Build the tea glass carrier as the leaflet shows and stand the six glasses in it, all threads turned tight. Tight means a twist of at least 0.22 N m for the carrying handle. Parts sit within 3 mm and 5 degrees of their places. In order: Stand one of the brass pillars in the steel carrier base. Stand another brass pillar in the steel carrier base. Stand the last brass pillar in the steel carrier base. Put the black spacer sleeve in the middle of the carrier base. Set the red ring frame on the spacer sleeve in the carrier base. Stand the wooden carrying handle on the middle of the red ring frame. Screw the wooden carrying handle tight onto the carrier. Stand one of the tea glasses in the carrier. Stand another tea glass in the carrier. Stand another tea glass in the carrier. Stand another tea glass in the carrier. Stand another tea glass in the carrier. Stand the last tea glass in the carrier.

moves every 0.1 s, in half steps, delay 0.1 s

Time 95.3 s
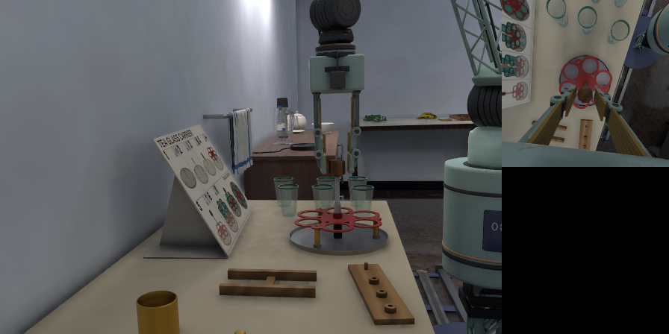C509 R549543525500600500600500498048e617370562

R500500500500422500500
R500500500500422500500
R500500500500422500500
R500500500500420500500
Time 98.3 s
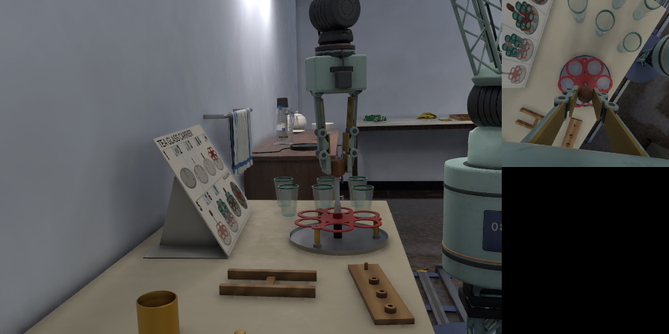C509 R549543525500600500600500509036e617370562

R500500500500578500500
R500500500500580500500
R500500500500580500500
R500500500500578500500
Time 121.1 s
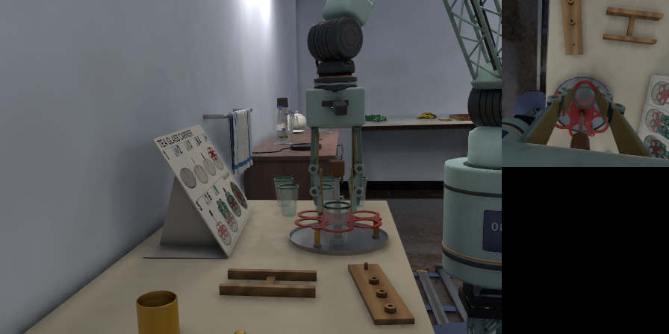C509 R545561505500600500402500519057e604382544

hold
hold
hold
R500502500500500500510
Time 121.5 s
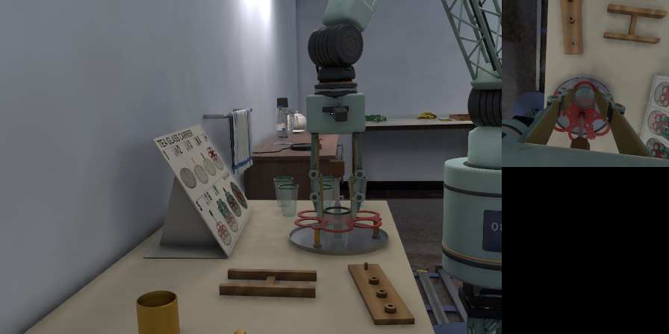C509 R545564505500600500402500519057e602383544

hold
hold
hold
hold
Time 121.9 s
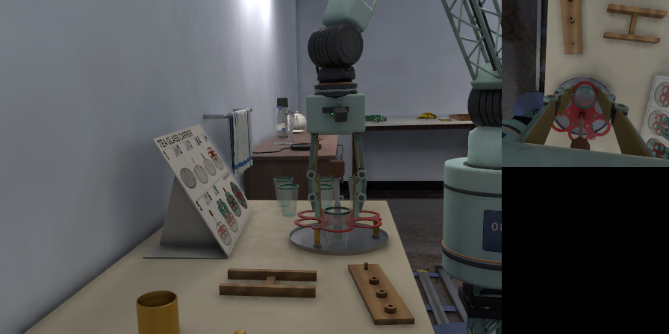C509 R545564505500600500402500519067e602384544

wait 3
R500486500
R500470502
R501444504
R499424506500498500507
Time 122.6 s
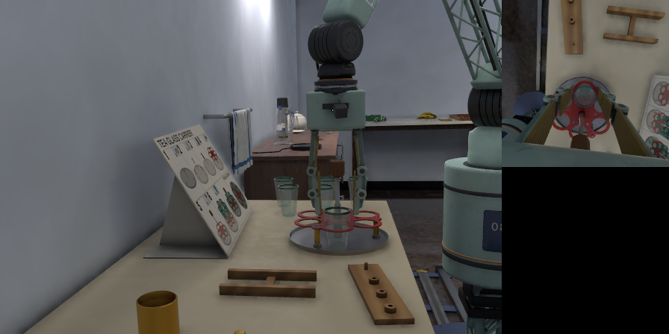C509 R545561505500600500402500519067e604382545

R502408519
R502406535500496498500
R502414558500492498500
R503432579500490498500
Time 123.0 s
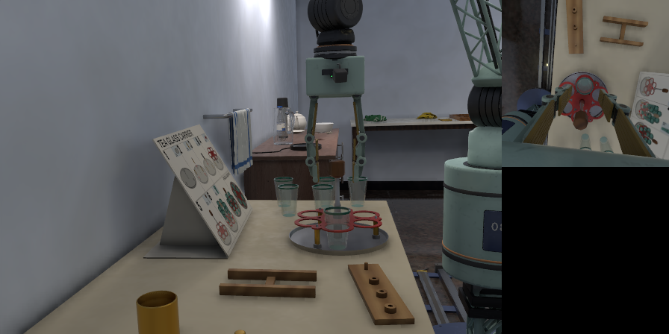C509 R545542509499600500402499517075e615373554

R505458596500488498500
R505480606502486499500
R504500610504486499500
R506512611504486499500
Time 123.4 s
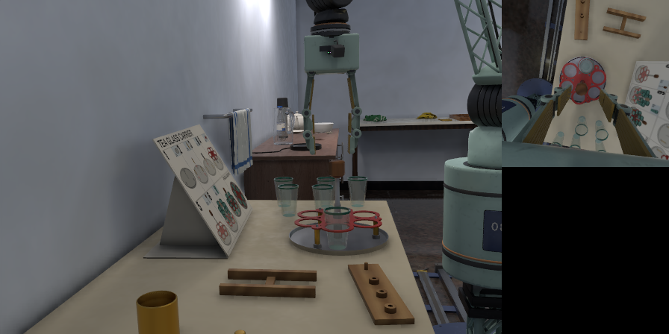C509 R546532528499600498400500508074e623366568

R506518611504486499500
R506520611504486499500
R504524610504488499500
R505532606506488499500
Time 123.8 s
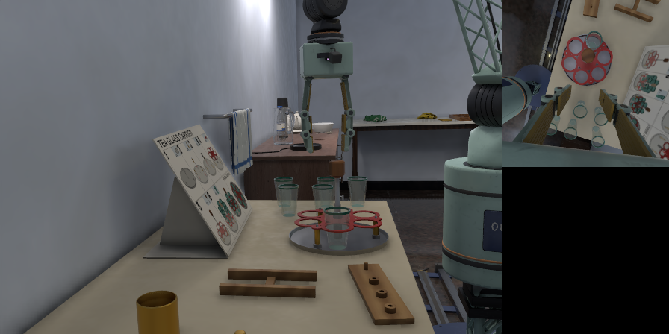C509 R547535555500600498400500496074e624364581

R506548594506488501500
R505566580506490501500
R503574554504494499500
R503570530504496499500
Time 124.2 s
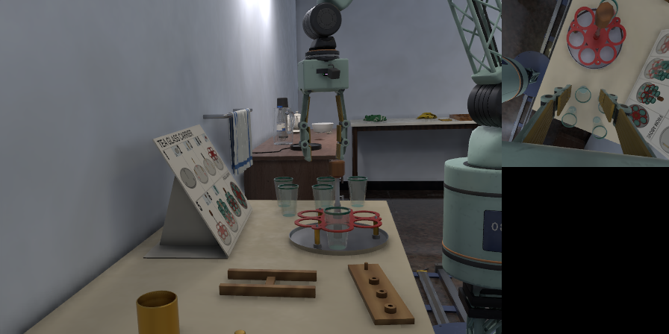C509 R548544572500600498401500489074e619366586

R502556515
R501538506
R501522502
R502516500
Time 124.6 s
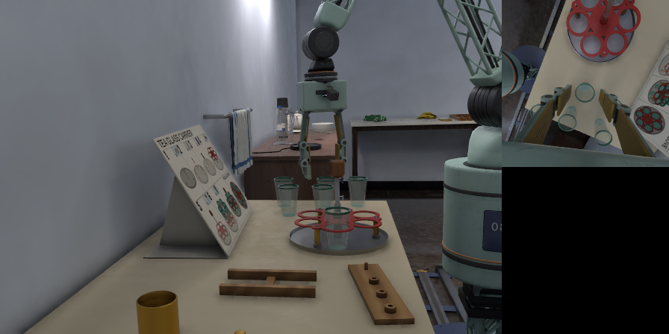C509 R548557576501600499401500487074e607371586

hold
hold
hold
hold
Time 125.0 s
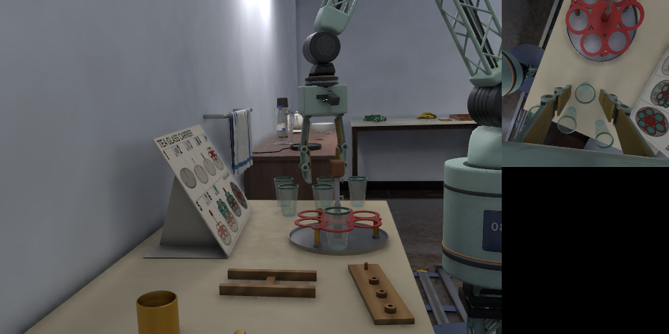C509 R548558576500600500401500487074e606372585

R498508500
R500516500
R500522500
R500524500
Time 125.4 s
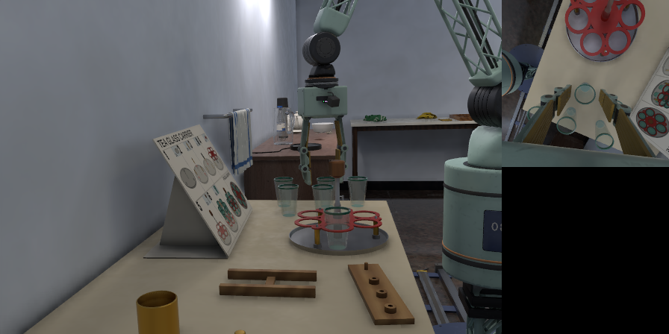C509 R548561576500600500401500487074e604373585

R498522500
R500516500
R500506498
hold
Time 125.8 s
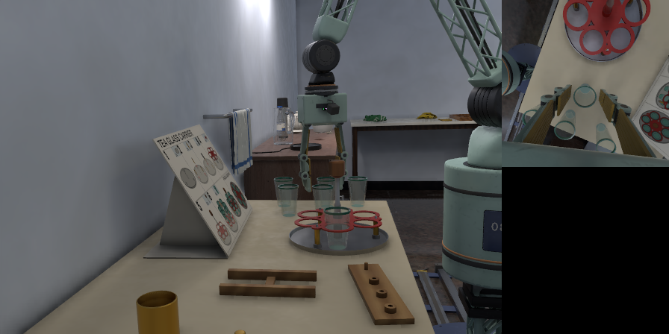C509 R548564576500600500401500487074e601375584

R500500500
R500500502500500500480
hold
hold
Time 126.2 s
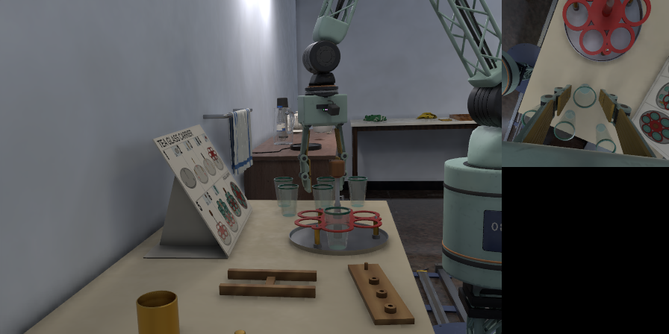C509 R548565576500600500401500487073e600375584

hold
hold
hold
R502488500500500500496
R502474499
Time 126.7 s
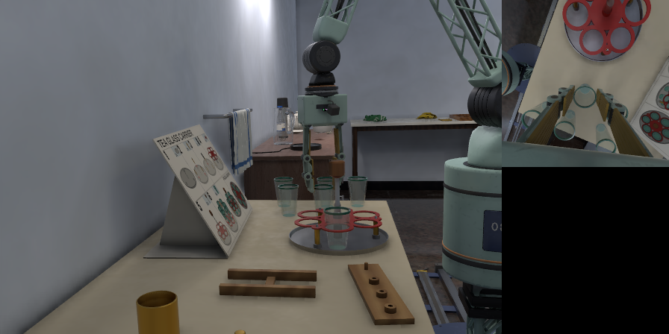C509 R548565576500600500401500487057e600375584

R507456489500496500500
R514446477500492500500
R534450453500484500500
R550462432500476500500
